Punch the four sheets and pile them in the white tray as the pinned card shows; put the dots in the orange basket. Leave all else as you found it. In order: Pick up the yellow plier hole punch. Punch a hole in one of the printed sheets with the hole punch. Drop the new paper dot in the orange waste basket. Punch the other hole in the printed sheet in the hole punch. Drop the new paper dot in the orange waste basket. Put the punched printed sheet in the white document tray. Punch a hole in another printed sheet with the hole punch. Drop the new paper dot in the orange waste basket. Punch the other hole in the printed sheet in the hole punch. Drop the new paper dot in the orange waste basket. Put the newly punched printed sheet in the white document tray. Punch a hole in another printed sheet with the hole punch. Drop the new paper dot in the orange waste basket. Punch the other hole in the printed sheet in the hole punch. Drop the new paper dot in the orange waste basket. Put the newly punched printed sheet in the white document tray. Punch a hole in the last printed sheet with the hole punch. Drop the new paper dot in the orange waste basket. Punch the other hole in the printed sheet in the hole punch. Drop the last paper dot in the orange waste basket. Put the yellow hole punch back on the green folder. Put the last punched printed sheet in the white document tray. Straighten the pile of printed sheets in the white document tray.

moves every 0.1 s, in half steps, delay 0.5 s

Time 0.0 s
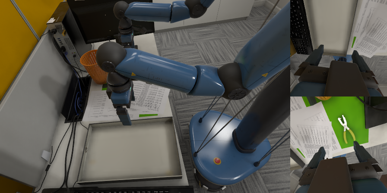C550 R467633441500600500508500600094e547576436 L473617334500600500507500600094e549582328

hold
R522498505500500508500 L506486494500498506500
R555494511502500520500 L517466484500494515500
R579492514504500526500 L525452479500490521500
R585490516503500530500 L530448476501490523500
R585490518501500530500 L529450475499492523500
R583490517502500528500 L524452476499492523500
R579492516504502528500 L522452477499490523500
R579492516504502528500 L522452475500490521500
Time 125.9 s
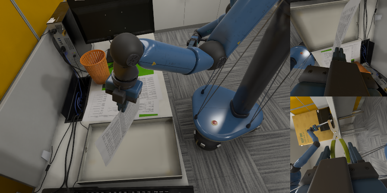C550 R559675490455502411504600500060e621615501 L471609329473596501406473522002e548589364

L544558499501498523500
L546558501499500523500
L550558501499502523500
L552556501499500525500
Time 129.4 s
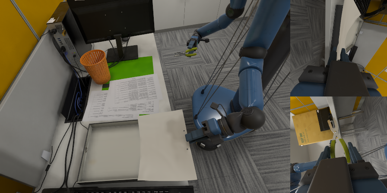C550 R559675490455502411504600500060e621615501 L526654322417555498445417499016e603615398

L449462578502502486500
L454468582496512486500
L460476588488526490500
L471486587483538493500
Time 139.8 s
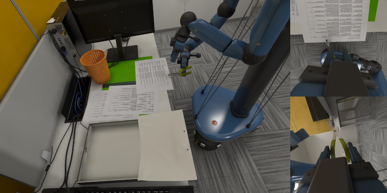C550 R541673440478500402503600500060e609615503 L525650445471596504513500599030e603615397

hold
hold
hold
hold
L502506488521490513540
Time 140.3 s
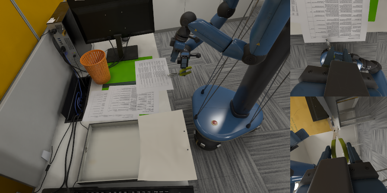C550 R541673440478500402503600500053e609615503 L524650445471596504513500599030e603615397

L502510473543480524540
L505508464551478526540
L505506464552478528540
L504506466552476528540
L504504466550478528528
R499500502 L504504468545480524500
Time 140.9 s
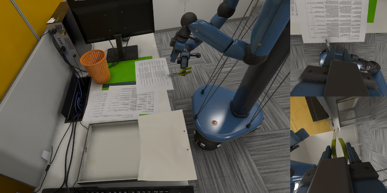C550 R541673441478500402503600500050e609615503 L524651444467594509511494599030e607615394

L501504471542480521500
L501508475538482518500
L502514480538484514500
L500518485537486509500
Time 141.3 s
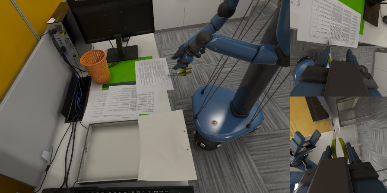C550 R541673440478501402503600500050e609615503 L525653436445576535499458591062e631610385

L501522490538486507500
L500526494540486506500
L499530496541486504500
L499532496543486505500
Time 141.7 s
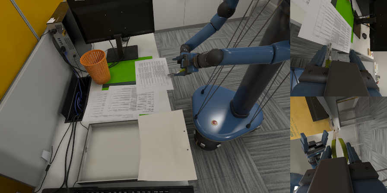C550 R541673441478501402503600500050e609615503 L526654430428552546496431572076e645605390

L500536494547486504500
L495536494549486505500
L484528504541494504500
L474520515528504504500
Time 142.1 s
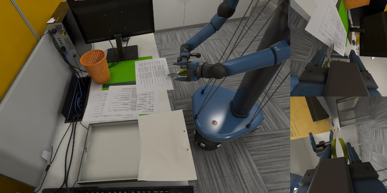C550 R541673441478501402503600500050e609615503 L526659427420533550494413549076e645605396

L468510524516512503500
L463504531506518502500
L463502533501520502500
L468500528501518502500
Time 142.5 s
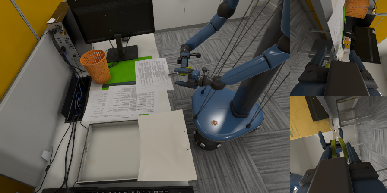C550 R541673440478501402503600500050e609615503 L526668426414510549495401512076e634610397

L483500514
hold
L502500501
hold
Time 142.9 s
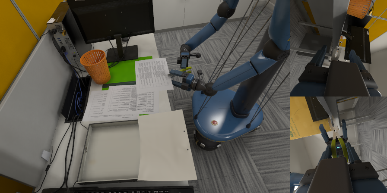C550 R541673440478501402503600500050e609615503 L519670430418503557498400501076e625613397

R500500500500500500492
R500500500
hold
hold
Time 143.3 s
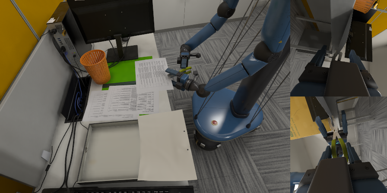C550 R541673440478501402503600500050e609615503 L515671434423502563499400501076e618614397

hold
hold
R500498500500500500492
hold
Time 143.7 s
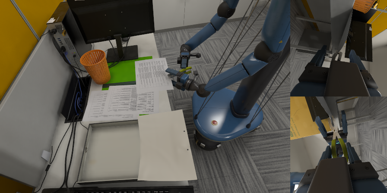C550 R541673441478501402503600500050e609615503 L515671434423502563499400501076e618614397

R500500500500500500492
hold
hold
hold
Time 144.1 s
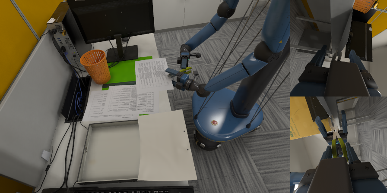C550 R541673440478501402503600500047e609615503 L515671434423502563499400501076e618614397

R500498500500500500512 L511498491498496499500
L522498482499490498500
L525498479499486498500
L525498479498486499500
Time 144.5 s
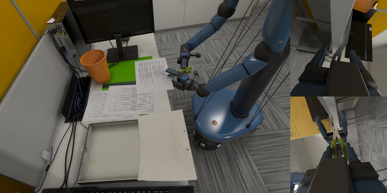C550 R541673440478501402503600500047e609615503 L515671434423502563499400501076e618614397

L525498479498486499500
L525498479501486498500
L525498479501486498500
L523498480499488498500
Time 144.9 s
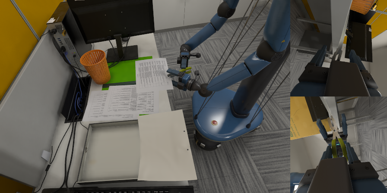C550 R541673440478501402503600500047e609615503 L517671432420503560498400502076e622613397

L516498488498492499500
L506500495
R500500500
hold
